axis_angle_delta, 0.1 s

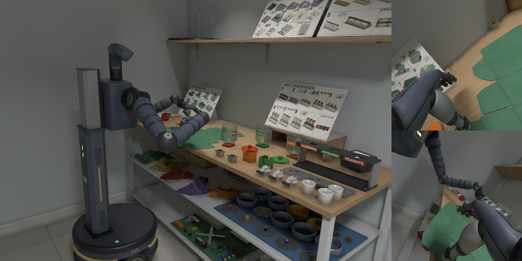R 364 -248 874, 8 49 -87, 15 85 50, 96, tips 15 -9 124, 21 102 125, 4 104 125, -12 104 122, -28 103 103. L 680 56 848, 27 -6 -96, -94 18 -27, 96, tips 15 9 124, 21 -102 125, 4 -104 125, -12 -104 122, -28 -103 103. Base. Camera -692 -1657 1354, 61 75 -26, 78 -62 2

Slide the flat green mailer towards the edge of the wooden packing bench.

right position: -0.3 -0.4 -1.2; rotation: 0.05 0.01 -1.00 0.5; gripper: 7.3; thumb: 0.0 1.5 0.1; index: 0.0 -1.4 0.1; middle: 0.0 -1.2 0.0; ring: 0.0 -1.2 0.0; little: 0.1 -0.9 0.4
left position: 0.0 0.0 -0.6; gripper: 7.3; thumb: 0.0 -1.5 0.1; index: 0.0 1.4 0.1; middle: 0.0 1.2 0.0; ring: 0.0 1.2 0.0; little: 0.1 0.9 0.4
base: 0.0 0.0 0.0
